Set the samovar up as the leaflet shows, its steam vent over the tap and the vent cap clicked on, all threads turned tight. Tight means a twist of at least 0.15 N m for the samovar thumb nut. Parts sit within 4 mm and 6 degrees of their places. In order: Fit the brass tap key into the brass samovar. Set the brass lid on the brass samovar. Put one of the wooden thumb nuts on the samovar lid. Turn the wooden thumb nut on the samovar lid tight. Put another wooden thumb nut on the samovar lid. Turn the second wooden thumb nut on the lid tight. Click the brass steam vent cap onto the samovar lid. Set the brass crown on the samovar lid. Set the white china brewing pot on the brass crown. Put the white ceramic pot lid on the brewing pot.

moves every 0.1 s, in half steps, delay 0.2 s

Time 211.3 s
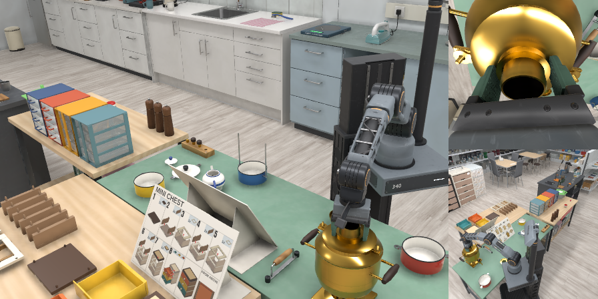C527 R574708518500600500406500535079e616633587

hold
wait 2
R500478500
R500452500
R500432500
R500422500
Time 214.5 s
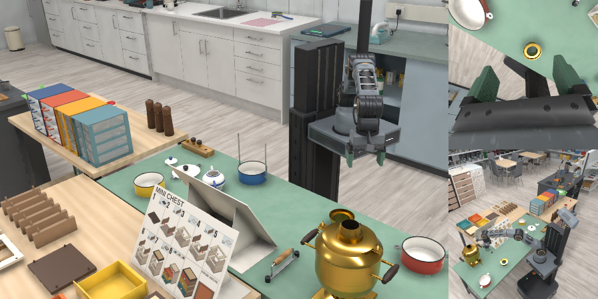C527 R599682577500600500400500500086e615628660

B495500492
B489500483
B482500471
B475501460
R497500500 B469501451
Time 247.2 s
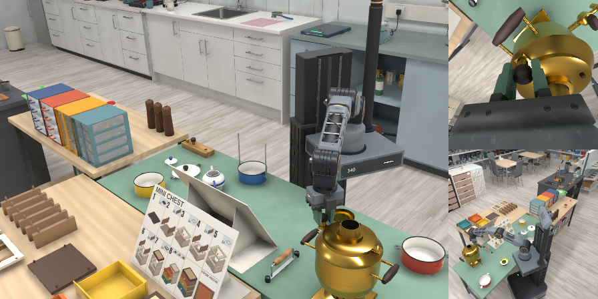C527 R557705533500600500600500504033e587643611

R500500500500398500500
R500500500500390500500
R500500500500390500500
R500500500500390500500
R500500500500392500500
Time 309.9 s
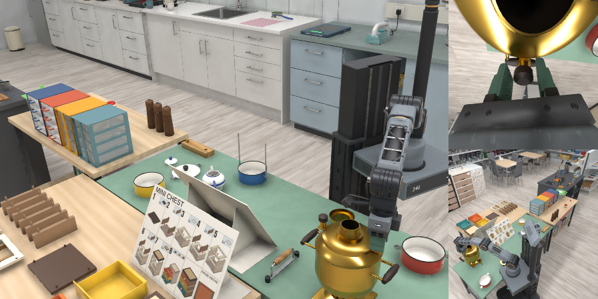C527 R589705503500600500548500588040e627639577

hold
R500470500
R500440500
R502416501
R502412501
R500444500
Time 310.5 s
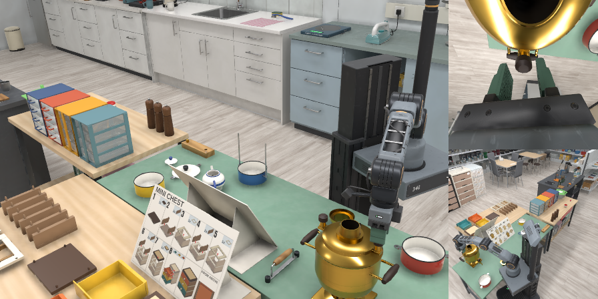C527 R589694503500600500547500588040e628637578

R500482500
hold
hold
hold
B495500501
B486500503
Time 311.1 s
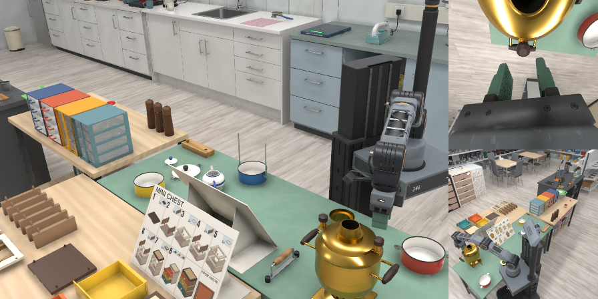C527 R589686503500600500547500588040e628636578

B476500505
B467500507
B458500509
R499498502 B450499510
B444499511
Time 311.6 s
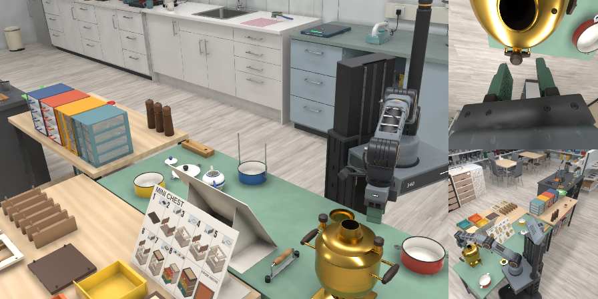C527 R587687513500600500546500589040e623636591

B439499511
B436499511
B434499512
B434499512
B434499512
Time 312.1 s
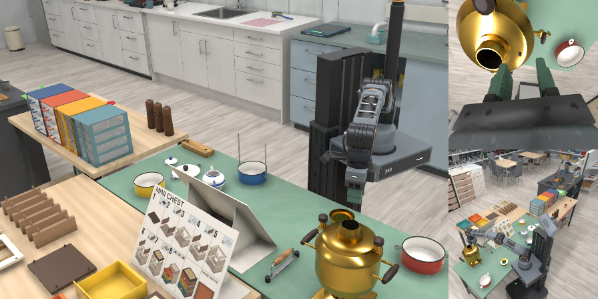C527 R579686540500600500542500591040e611636620

B437499511
B441499511
B447500510
B454500508
B461500507
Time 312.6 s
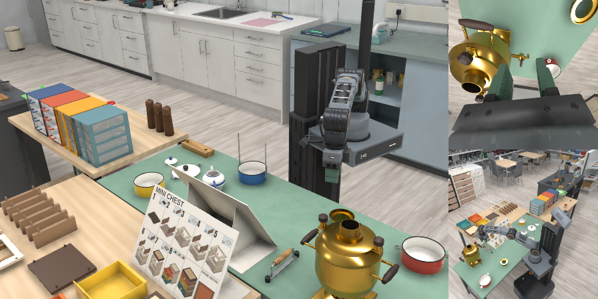C527 R569686568500600500538500593040e598636649

B470500507
B480500504
B490500502
B495500497
B491500490
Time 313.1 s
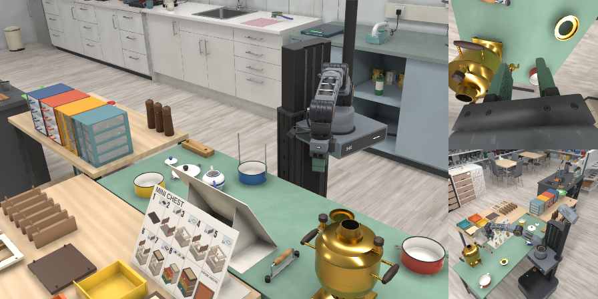C527 R563686582500600500536500593040e591636661

B481500479
B471501468
R495498503 B462501457
B454502451
B447503444
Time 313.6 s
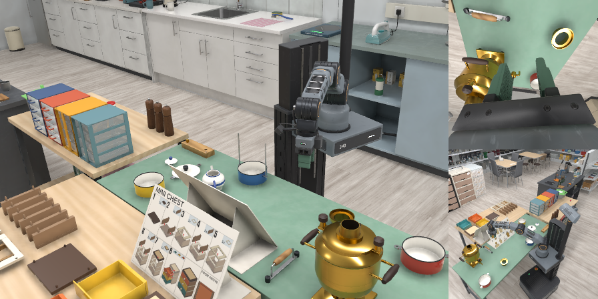C527 R546686594500600500543500590040e578636674

R498498503498502499500 B442503438
B437504435
B434504431
B433505430
B434504431
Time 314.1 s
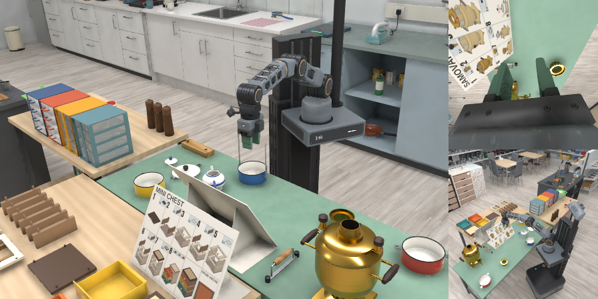C527 R501686640500600500563500577040e549636712

B435504434
B438504437
B443504440
R501500498 B450503448
B456502457
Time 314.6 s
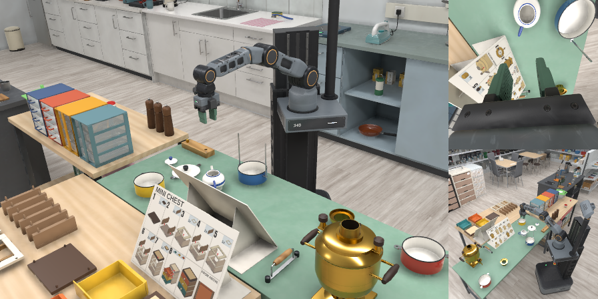C527 R464686704500600499581500558040e530636759

B464502465
R501500498 B474501473
R501502496 B483501483
R502500494502498501500
R502500497
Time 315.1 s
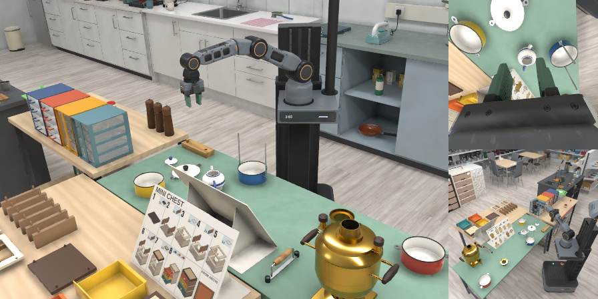C527 R452686742500600499589500546040e526636784

hold
hold
hold
hold
hold
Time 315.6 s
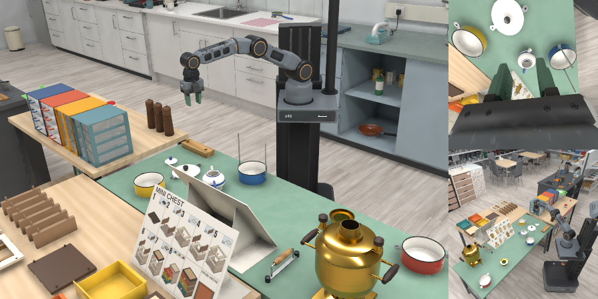C527 R452686743499600500589501546040e526636784

hold
R497512513500500500490 B500500500
R492526529
R487542551500498500500
R483558566
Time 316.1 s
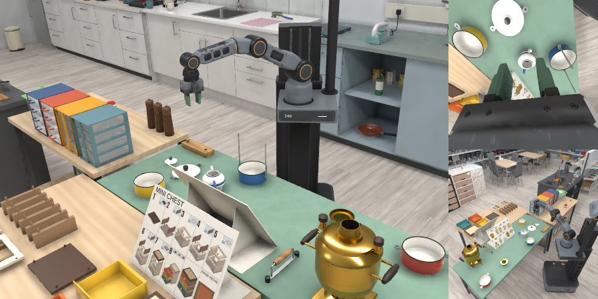C527 R451688745499600500589501546040e526635786

R482568575500498500500
R482572575
R483572573500498500500
R483574573
R483576570500498500500
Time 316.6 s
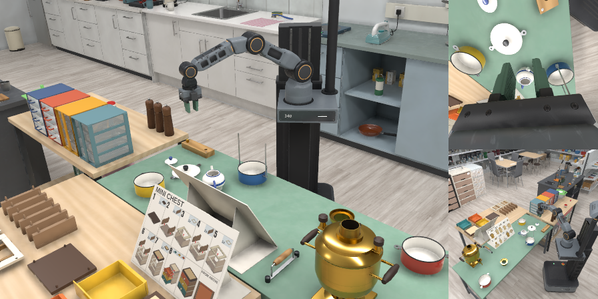C527 R447708766500600500588500548030e523634794

R484576569
R485578570500498500500
R484578569
R484580569502498501500
R483580566
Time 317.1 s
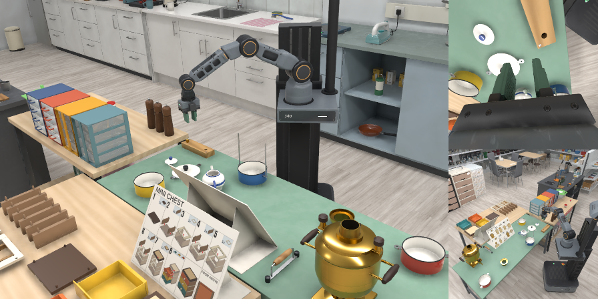C527 R443727784500600499587500550030e516642802

R485580564500498500500
R486574560
R490558545
R495538529
R497518513
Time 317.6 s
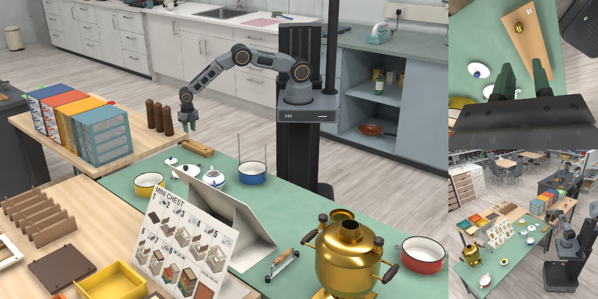C527 R439749801500600500586500551030e509655809

hold
hold
hold
hold
R491514508500498500500
R480530515
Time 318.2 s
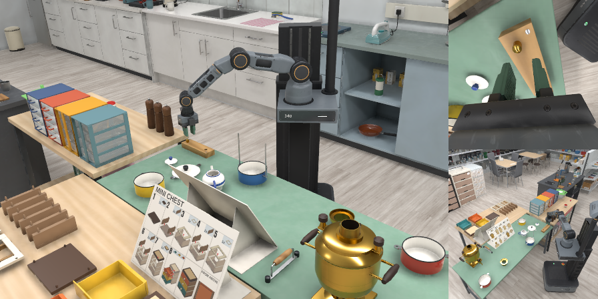C527 R438752804500600500586500551030e508657810

R480538515
R488536508
R496532505
R499528502
R500516500
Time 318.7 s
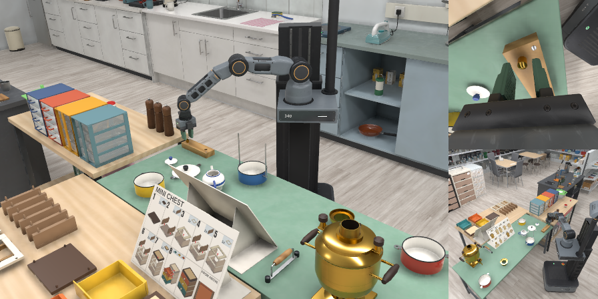C527 R435761807500600500586500552030e506668811

hold
hold
R500500500500500500471
hold
hold
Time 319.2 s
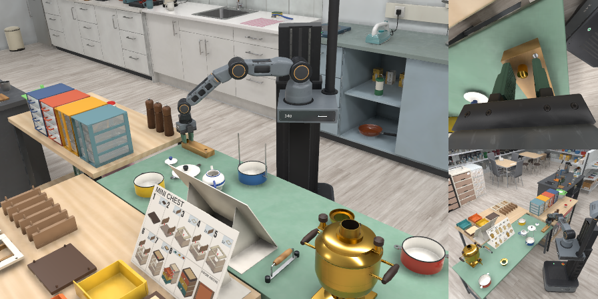C527 R434763807500600500586500552030e506669811

hold
hold
hold
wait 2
R500484500
R500466500
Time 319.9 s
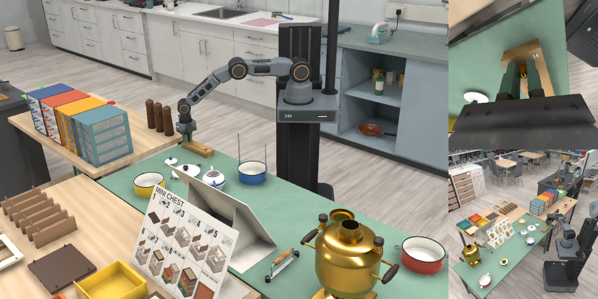C527 R434764807500600500586500552015e506669811

R500444500
R500436500
R498456499
hold
hold
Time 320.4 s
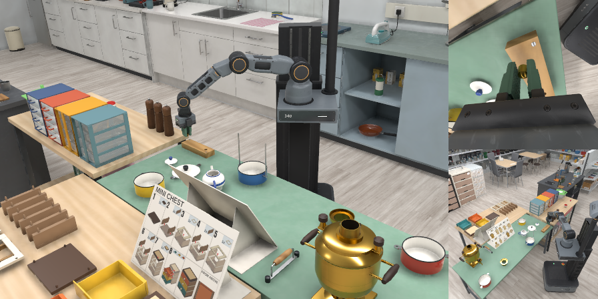C527 R434751807500600500586500552015e508660812

hold
R510486503
R522470505
R538448507
R554432509
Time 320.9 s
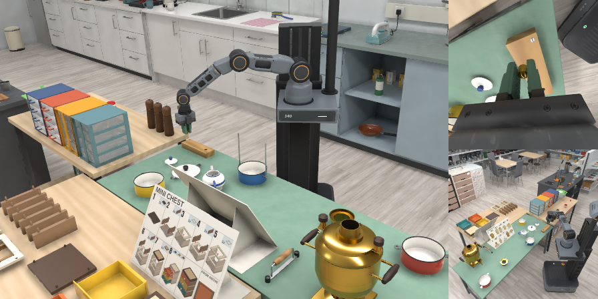C527 R437748807500600500586500552015e509655812

R563426511
R564430512501500498500
R549448508
R533466506
R516486502
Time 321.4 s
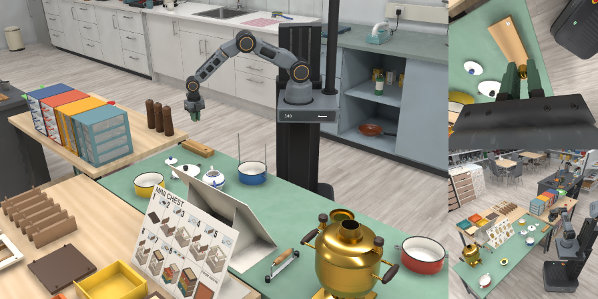C527 R451731810499600500585501552015e520631813

R504496501
hold
hold
B503500503
B511500512
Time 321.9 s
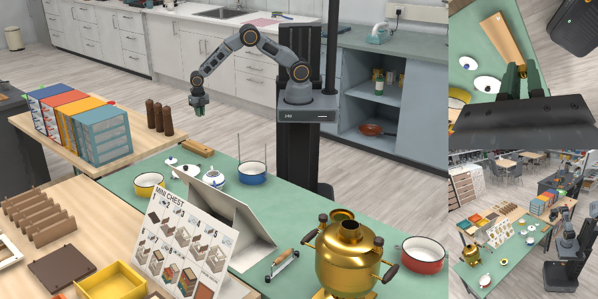C527 R454729810500600500586500552015e522629813

B522500525
B533501537
R501500496 B542502548
B550503556
B557503562
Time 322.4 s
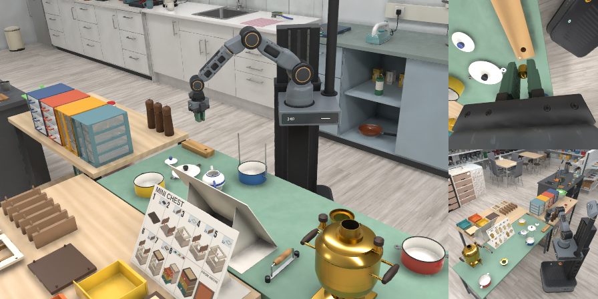C527 R456729782500600500579500561015e523629792

R500500497 B562504567
B565504571
R502500497 B564504570
B561504566
R500498503 B557504563
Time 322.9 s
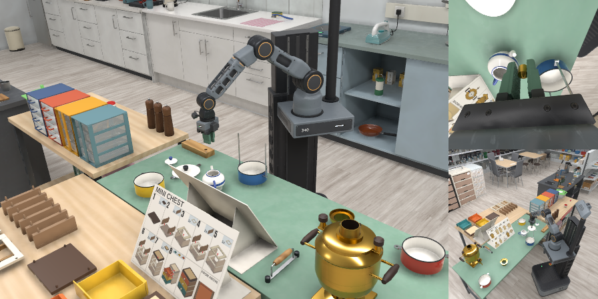C527 R472729715500600501561500579015e534629743

B550503555
B543502545
B534501535
R498500503 B523501524
B510501512
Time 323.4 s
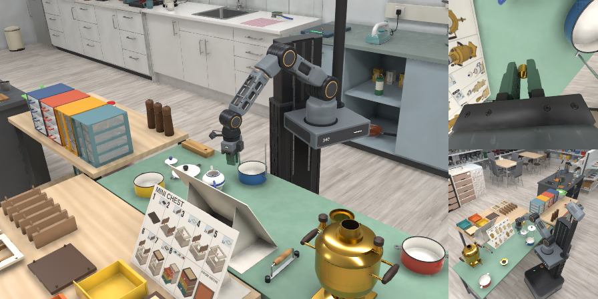C527 R497729668500600501544500590015e551629708

B506500503
B512500500
R501500498 B523501501
B534501500
B544500497
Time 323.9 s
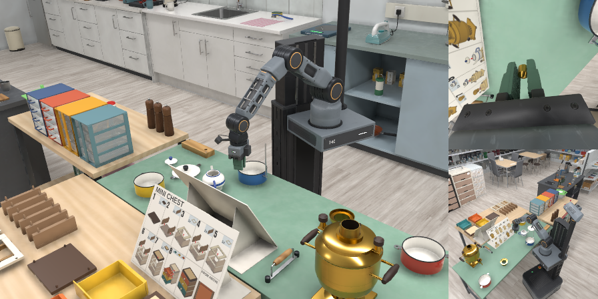C527 R502729659500600500541500591015e556629700

B552500495
B558500497
B562500498
B564500498
B564500498
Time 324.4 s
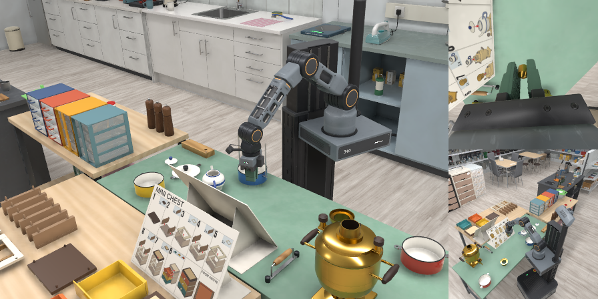C527 R514729633500600500542500591015e568629673

B562500498
B558500498
B552500498
B543500498
B534500498
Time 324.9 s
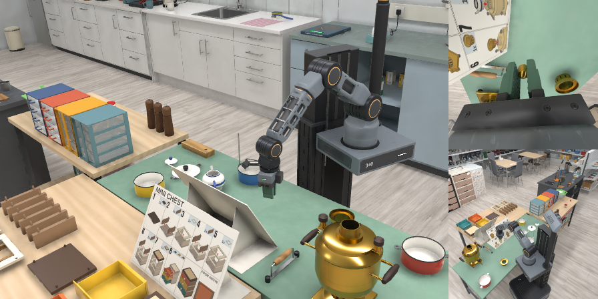C527 R527729603500600500542500591015e582629644

B523500498
B512500499
hold
hold
hold
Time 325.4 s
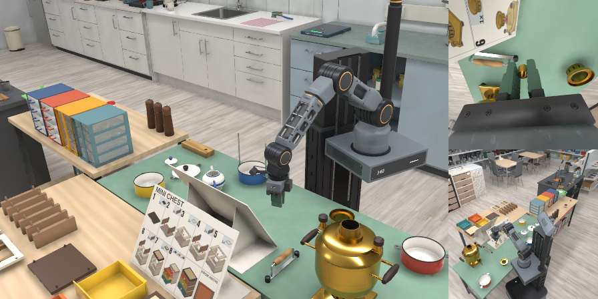C527 R531729594500600500543500590015e586629634

hold
R510492490500494500500 B500500500
R522482479500486500500
R537470460500476500500
R549460447500466500500
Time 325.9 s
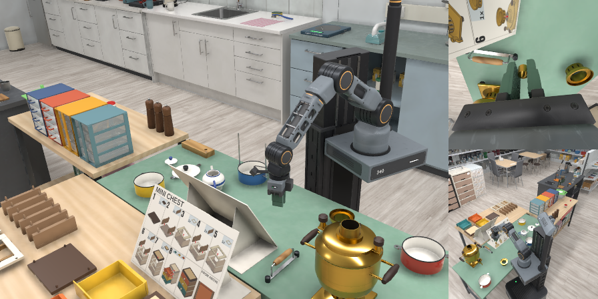C527 R533727592500600500538500593015e587628633

R556458442500462500500
R558458439500462500500
R557460438500462500500
R557462438500464497500
R558466436500464497500
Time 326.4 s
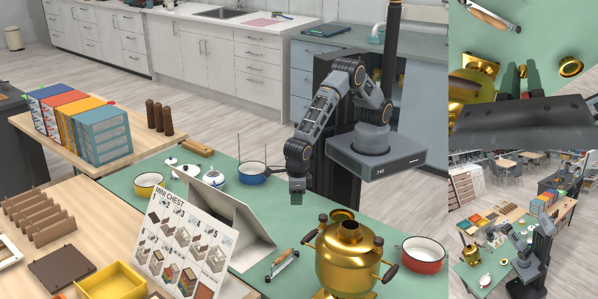C527 R548715575499600500504500600015e597623629

R557466435500462500500
R558468436500462500500
R559470435498462499500
R558472433498464499500
R556474432500464500500
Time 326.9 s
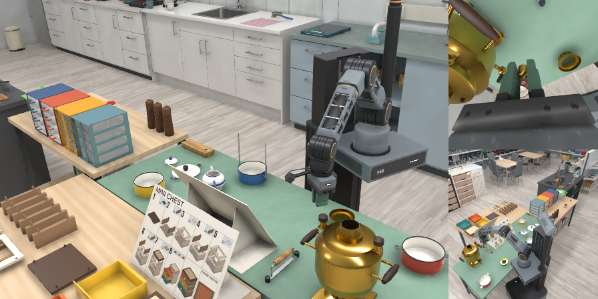C527 R564706557500600500468500595015e605623622

R556478429500462500500
R557480428500462500500
R555482431500464500500
R551484433498464499500
R539490447498472499500
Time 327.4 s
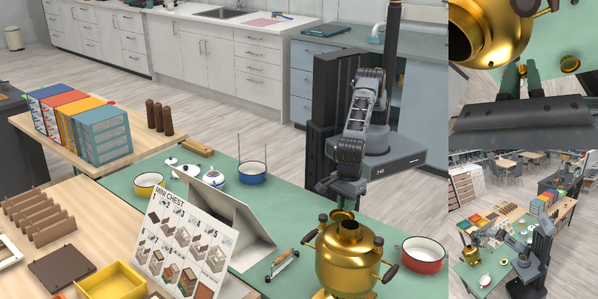C527 R579700537500600501436499577015e611631613

R526494464500482500500
R511496483
R504500495
hold
hold
